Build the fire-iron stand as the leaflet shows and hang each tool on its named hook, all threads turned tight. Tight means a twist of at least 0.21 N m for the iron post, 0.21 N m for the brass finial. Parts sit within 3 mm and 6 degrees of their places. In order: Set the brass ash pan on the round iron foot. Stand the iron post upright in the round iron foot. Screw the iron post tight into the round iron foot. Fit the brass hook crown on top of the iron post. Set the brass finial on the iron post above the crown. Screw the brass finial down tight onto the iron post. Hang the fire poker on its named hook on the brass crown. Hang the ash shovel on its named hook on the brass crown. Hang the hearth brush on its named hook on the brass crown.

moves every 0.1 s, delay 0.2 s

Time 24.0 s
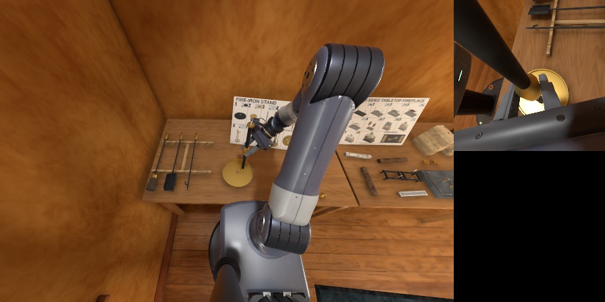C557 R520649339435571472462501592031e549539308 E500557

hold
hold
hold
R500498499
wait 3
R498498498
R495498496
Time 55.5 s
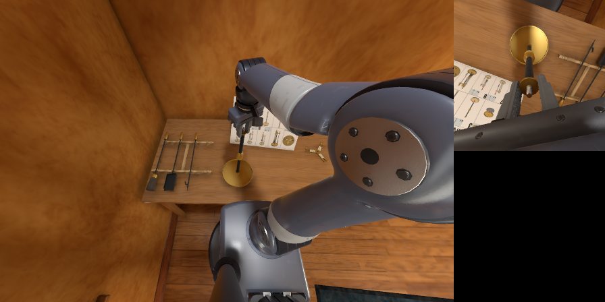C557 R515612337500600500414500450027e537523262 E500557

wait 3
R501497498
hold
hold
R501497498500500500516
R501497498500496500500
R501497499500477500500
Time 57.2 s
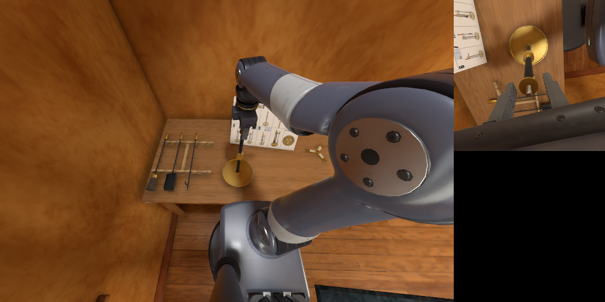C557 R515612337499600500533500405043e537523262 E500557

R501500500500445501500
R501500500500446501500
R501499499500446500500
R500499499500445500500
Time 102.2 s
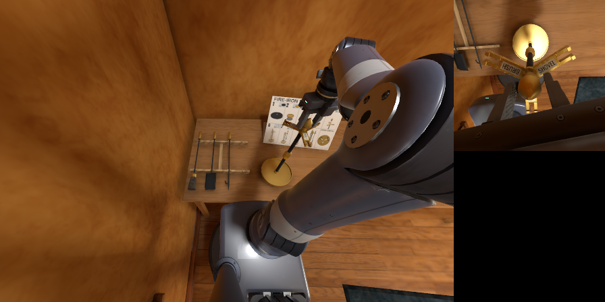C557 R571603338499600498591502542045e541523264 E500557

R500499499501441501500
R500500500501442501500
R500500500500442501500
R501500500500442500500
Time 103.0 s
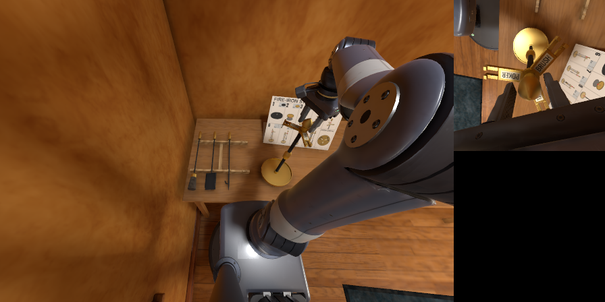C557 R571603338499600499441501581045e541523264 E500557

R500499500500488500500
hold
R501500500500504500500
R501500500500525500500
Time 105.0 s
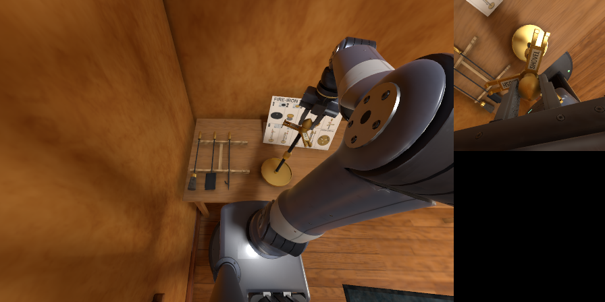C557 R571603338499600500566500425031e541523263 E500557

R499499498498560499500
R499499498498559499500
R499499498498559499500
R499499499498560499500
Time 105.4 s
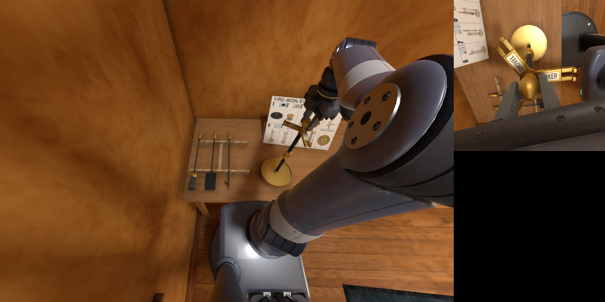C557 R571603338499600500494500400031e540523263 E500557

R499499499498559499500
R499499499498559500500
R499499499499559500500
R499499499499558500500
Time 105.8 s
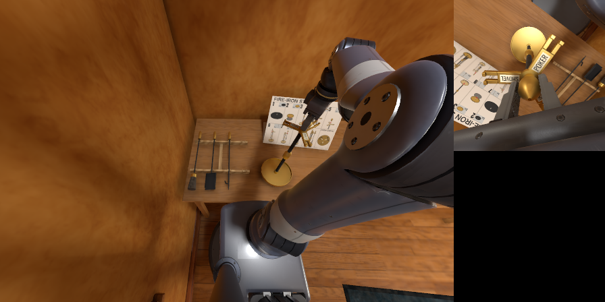C557 R571603338500600499418499443031e540523263 E500557

R499499500499555500500
R500499500499534500500
R500499500499511500500
R500499500499502500500
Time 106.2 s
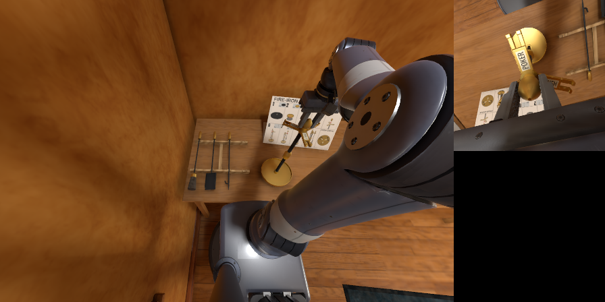C557 R571603338499600499401499512031e541523263 E500557

hold
R500499500500500500514
hold
R500499500500496500500
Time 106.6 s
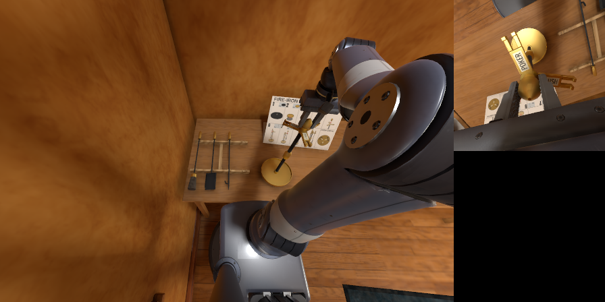C557 R571603338499600499401499514036e541523264 E500557

R500500499500475500500
R500500499500453501500
R500500500500443501500
R501500500501441501500
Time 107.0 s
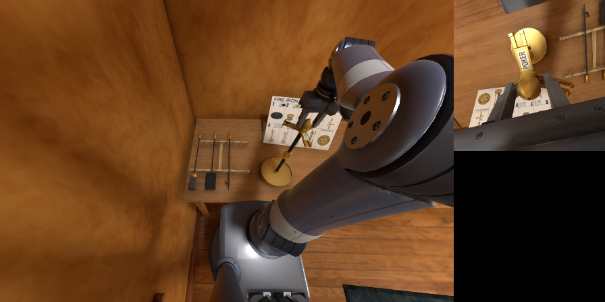C557 R571603338499600499406499466045e541523264 E500557

R501500500501442501500
R500500499500442501500
R500500499500441501500
R500499500501442501500
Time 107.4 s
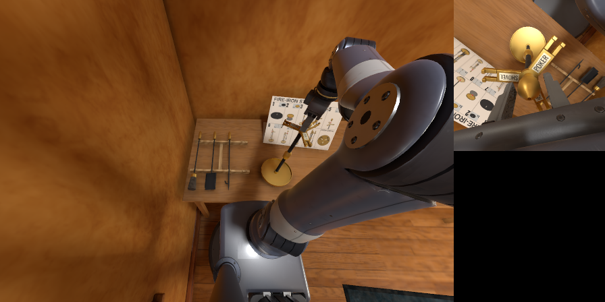C557 R571603338499600499457498410045e541523264 E500557

R500499500501442501500
R500500500500442501500
R501500500500441501500
R501500500501440501500
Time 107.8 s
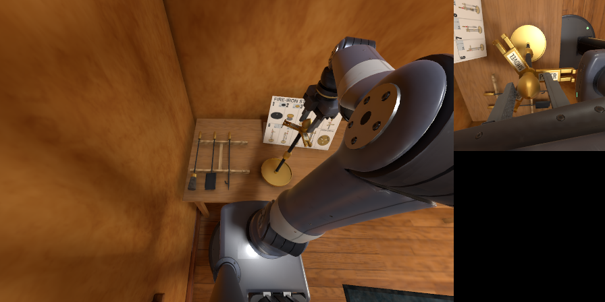C557 R571603338499600498552499415045e541523264 E500557

R500500499501441501500
R500500499500442501500
R500500500500442501500
R500500500501441501500
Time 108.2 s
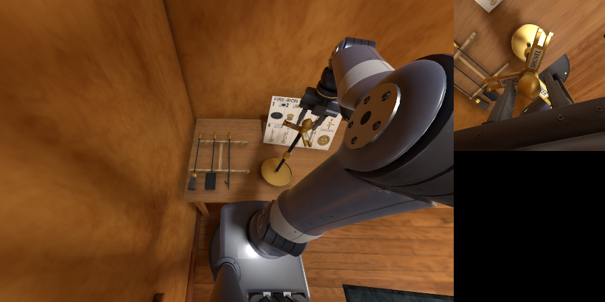C557 R571603338499600499597500476045e541523264 E500557

R500499499501442501500
R501499499500441501500
R501500500500441501500
R500500500501441501500
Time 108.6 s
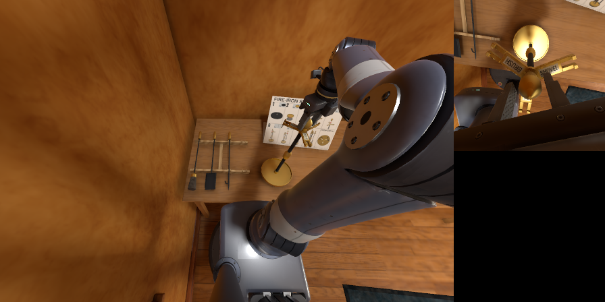C557 R571603338499600498580502560045e541523264 E500557

R500500500501442501500
R500500500501441501500
R500500500501441501500
R500499499501442501500
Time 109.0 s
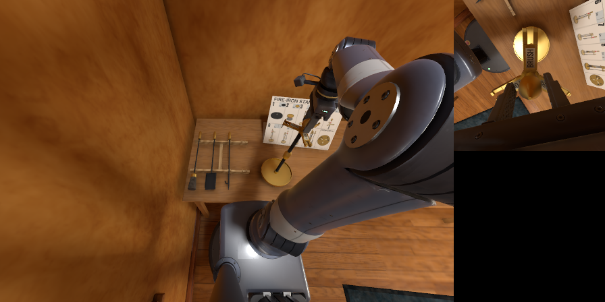C557 R571603338499600499492501600045e541523264 E500557

R501499499500441501500
R501500500500446500476
R500500500501466500500
hold
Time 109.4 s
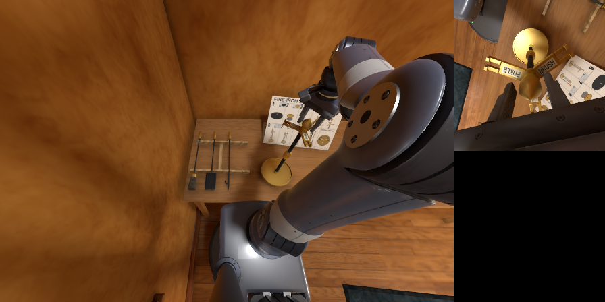C557 R571603338500600498422501562038e541523264 E500557

R500500499500498500500
R500500500500503500500
R500500500500524500500
R500500500499547500500
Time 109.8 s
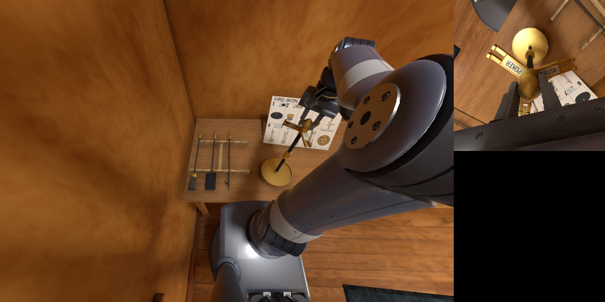C557 R571603338500600499423500564031e541523263 E500557

R501500499499557499500
R501500499499558499500
R501500499499559499500
R501500499498559499500
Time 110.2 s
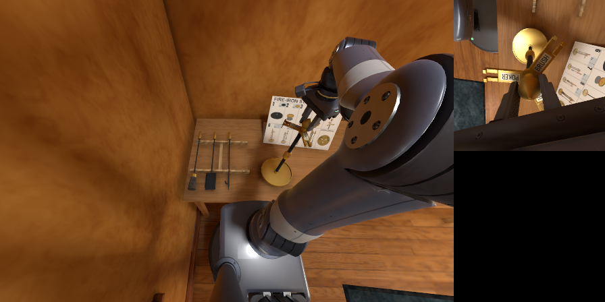C557 R571603338498600500497500600031e541523263 E500557

R501500499498559499500
R501500498497559499500
R501499498497559499500
R500499498497560499500
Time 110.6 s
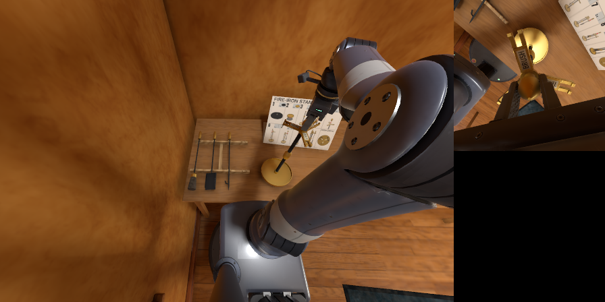C557 R571603338499600500568500573031e541523263 E500557

R500499498498559500500
R500499498499558500500
R500499498499558500500
R500499498499559500500
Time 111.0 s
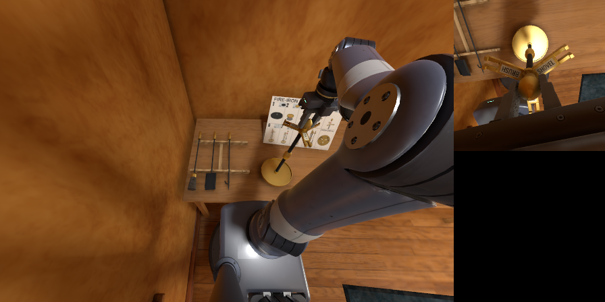C557 R571603338499600500600501493031e541523263 E500557

R500499498498558499500
R499499498498560499500
R499499498498559499500
R499499498499559499500
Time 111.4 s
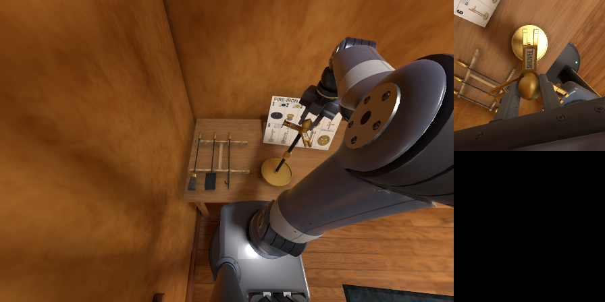C557 R571603338499600500557500418031e541523263 E500557

R499499498498559499500
R499499499498560499500
R499499499498558499500
R499499499498558499500
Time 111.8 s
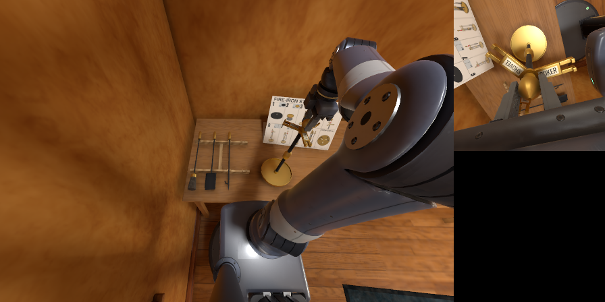C557 R571603338499600500471500404031e540523263 E500557

R499499499498559499500
R499499499499559500500
R499499499499558500500
R500499499499554500500
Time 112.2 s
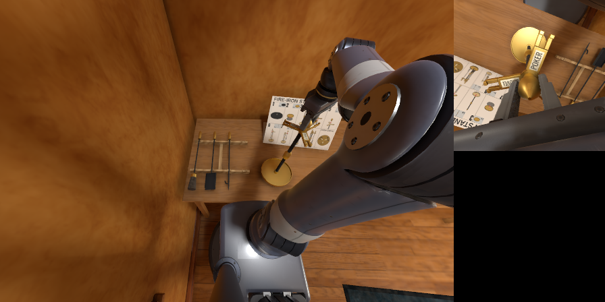C557 R571603338500600499407499462031e540523263 E500557

R500499499499534500500
R500499499499512500500
hold
hold
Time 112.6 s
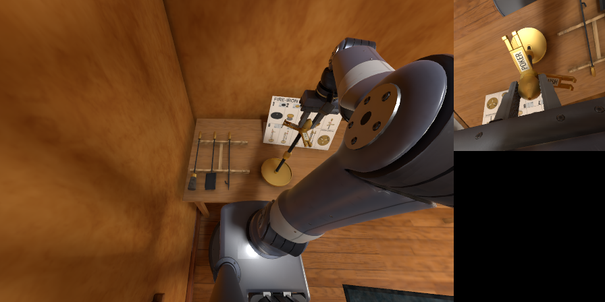C557 R571603338499600499401499514031e541523263 E500557

R500499500499500500514
R500499500499495500500
R500499500500476500500
R500500499500455501500
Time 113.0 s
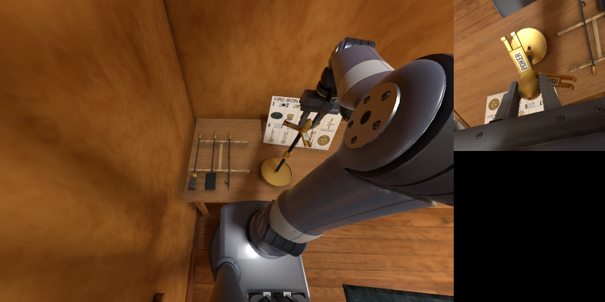C557 R571603338499600499400500506044e541523264 E500557

R500500499500446501500
R500500500501445501500
R500499500501444501500
R501499500500443501500
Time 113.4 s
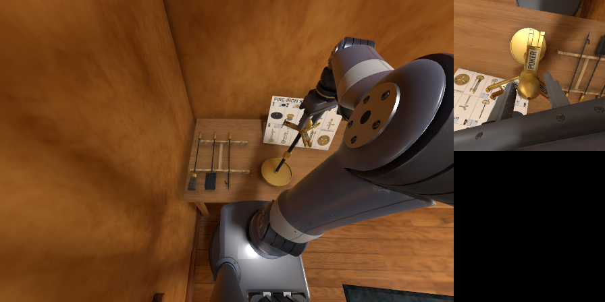C557 R571603338500600499420499441045e541523264 E500557

R501500500500444501500
R500500499501445501500
R500500499501443501500
R500500500500444501500
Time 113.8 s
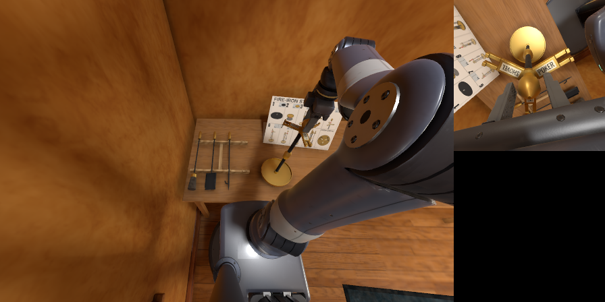C557 R571603338499600499502499400045e541523263 E500557

R500500500500443501500
R500500500500443501500
R501499499501443501500
R501499500501444501500
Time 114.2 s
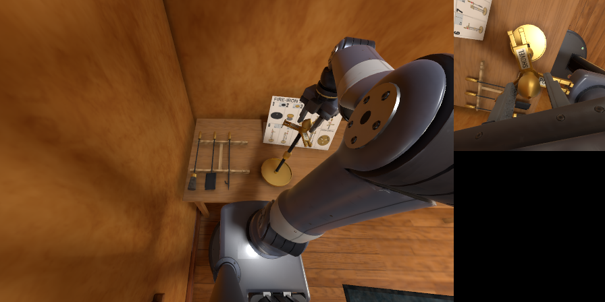C557 R571603338499600499577500436045e541523264 E500557

R500500500500443501500
R500500500500444501500
R500500499501444501500
R500500499501444501500
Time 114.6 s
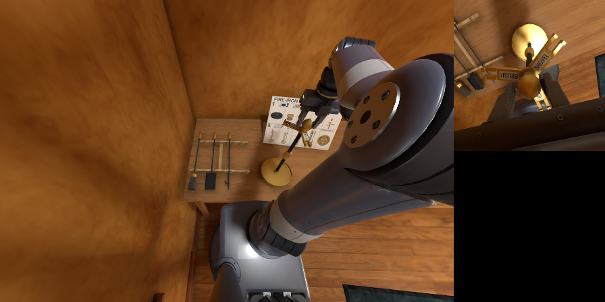C557 R571603338499600499599501517045e541523264 E500557

R500500500500444501500
R501500500500443501500
R501500500501444501500
R500499499501448501496
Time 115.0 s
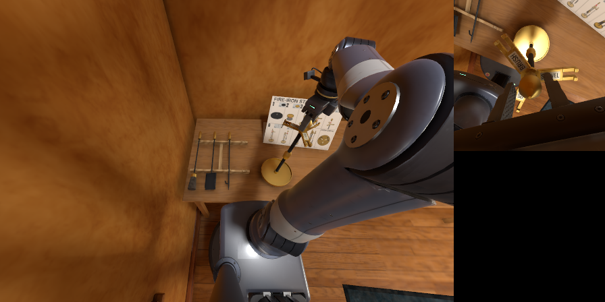C557 R571603338499600498552502585045e541523264 E500557

R500499499500467500500
R500500500500489500496
R500500500500498500496
R501500500500504500500
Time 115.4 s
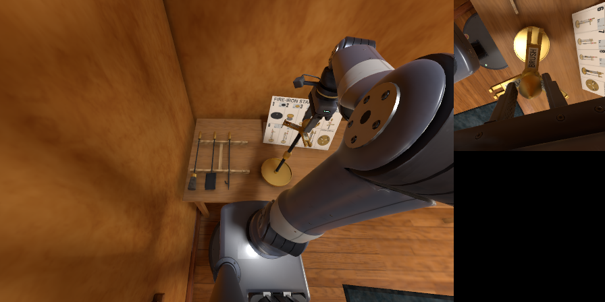C557 R571603338499600498514502599041e541523264 E500557

R500500500500524499496
R500500500500545499500
R500499499500554499496
R501499499499556499500
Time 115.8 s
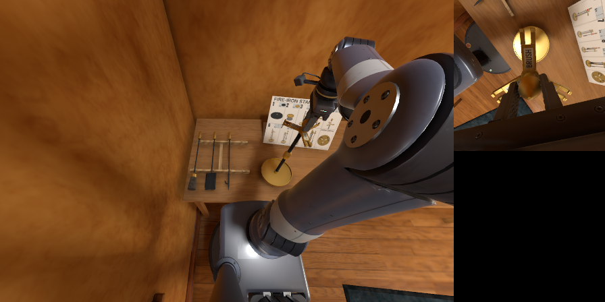C557 R571603338499600499548501588033e541523264 E500557

R501499498499557499496
R500499498499557499500
R500499498500557499496
R500499498500558499505
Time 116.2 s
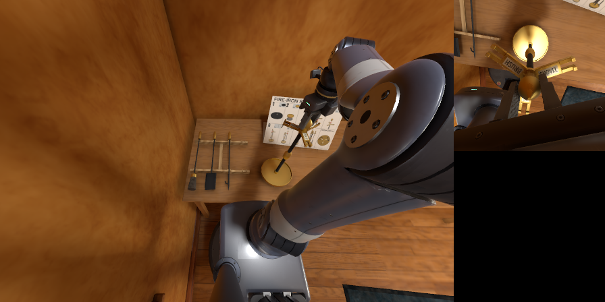C557 R571603338499600499599501512031e541523264 E500557

R500499498499557499500
R500499498499556499500
R499499498499556499500
R499499498499556499500
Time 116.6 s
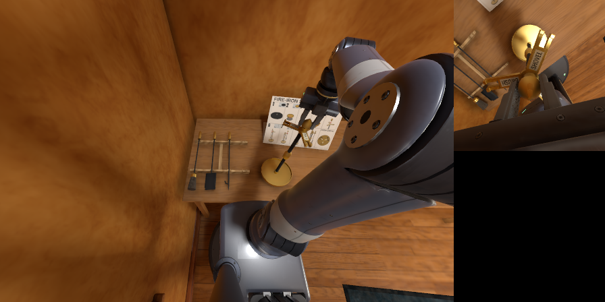C557 R571603338499600499580500440031e541523264 E500557

R499499498499557499500
R499499498499557499500
R499499498499556499500
R500499499499557499500
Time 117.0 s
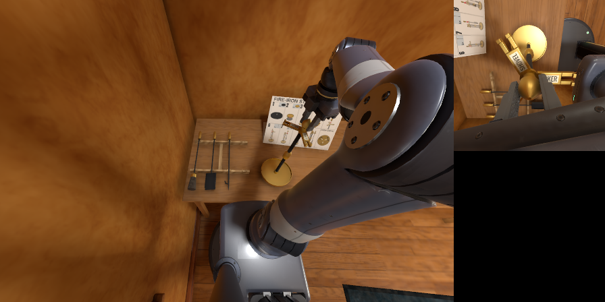C557 R571603338499600499508499400031e541523263 E500557

R501499499499558499500
R501499498499554499500
R500500499498533500500
hold
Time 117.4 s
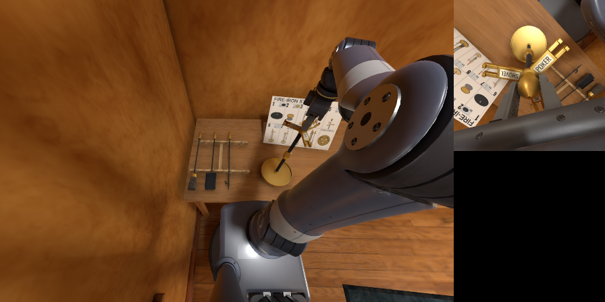C557 R571603338500600500427500431032e540523263 E500557

R500500499499503500500
hold
hold
R500500499500501501519
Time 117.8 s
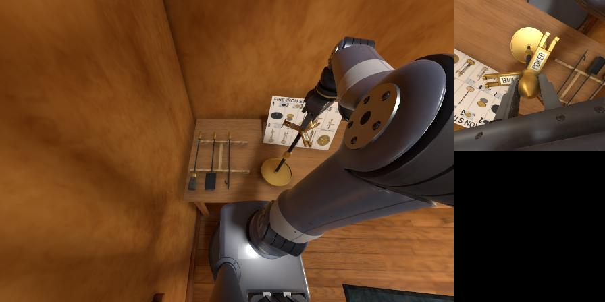C557 R571603338500600499425499434031e541523263 E500557

hold
hold
hold
hold
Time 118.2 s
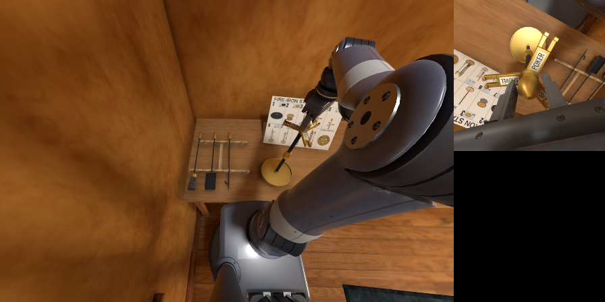C557 R571603338499600499424499435049e541523264 E500557

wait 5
R500500500
hold
hold
R500495500
R500489500
R499480501500499500500
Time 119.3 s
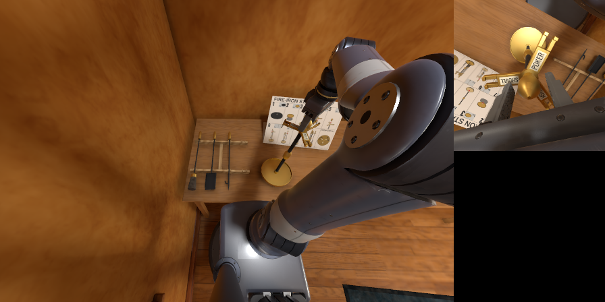C557 R571601338499600499424499435050e541523264 E500557

R497474504500497501515
R490476511501492503500
R481483520501486505500
R471498529502478508500
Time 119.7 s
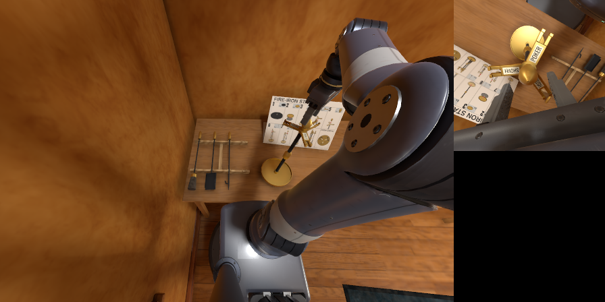C557 R569592341497600500428498430064e540523263 E500557

R464512534502472510500
R461523535501468511500
R461532533501466512500
R464539530500466513500
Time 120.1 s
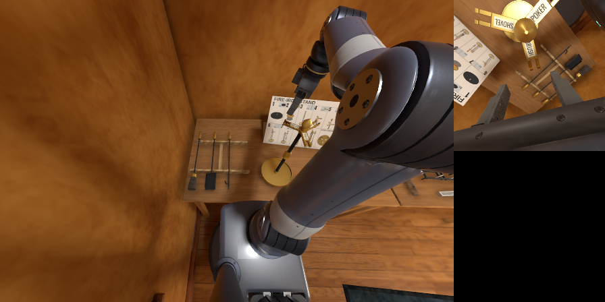C557 R552598357482598496469491405065e543525276 E500557

R468544526500466513500
R472548522501467513500
R475550519502468512500
R477554517502469512500
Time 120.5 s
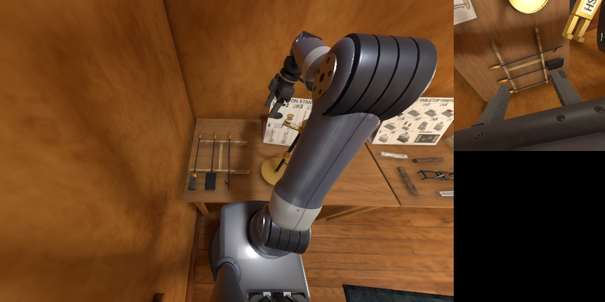C557 R539614366470594485515489402065e545532296 E500557

R480554517503470512500
R482554516505470511500
R482554516507470511500
R481555518509470511500
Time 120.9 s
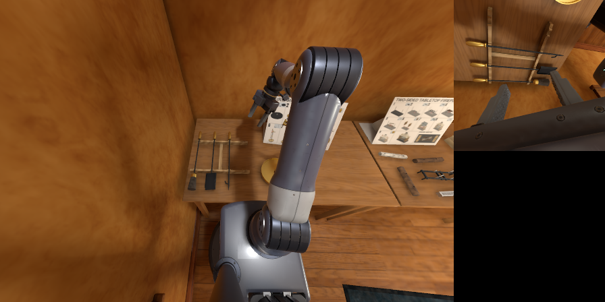C557 R529641375464589472564502423065e544545317 E500557

R482553519511471510500
R481552521513470509500
R479551523514470508500
R479545524514473507500
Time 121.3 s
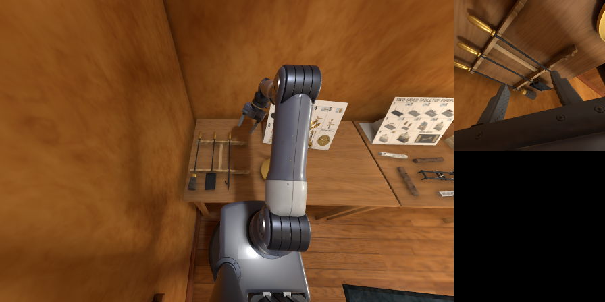C557 R521662383464588470587520455065e541562332 E500557

R481537522514477506500
R486525516511483504500
R492514510507489502500
R496505505504495501500
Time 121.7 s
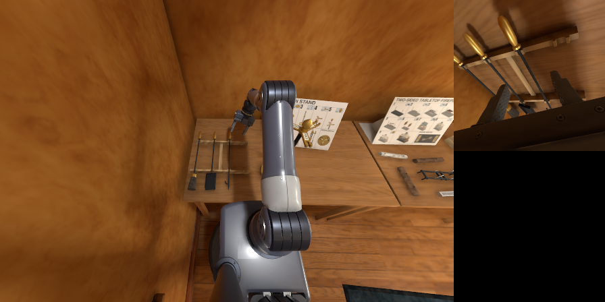C557 R513679392466590474594533493065e536576340 E500557

R499501501
hold
hold
hold
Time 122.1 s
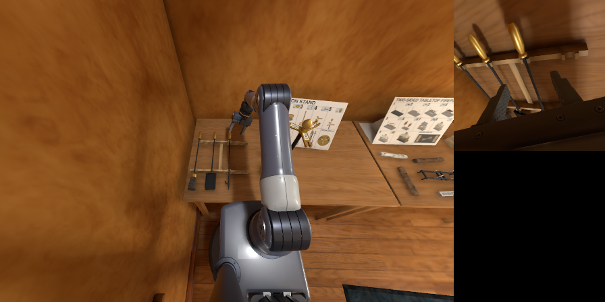C557 R512681394466591475594534498065e535577341 E500557

hold
R501499499
hold
R501499498
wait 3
R499502496500500500465
